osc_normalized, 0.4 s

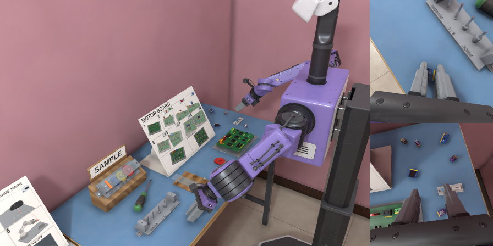R 471 -360 127, 64 -5 -77, -9 -100 0, 45. L 364 382 27, 45 40 -80, 67 -75 0, 18. Base. Camera -113 1157 987, 46 -73 -51, -86 -51 -4

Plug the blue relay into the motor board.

[0.000, 0.000, 0.000, 0.000, 0.000, 0.000, 0.04, 0.000, 0.000, -0.004, 0.003, -0.003, 0.003, 0.73, 0.000, 0.000, 0.000]
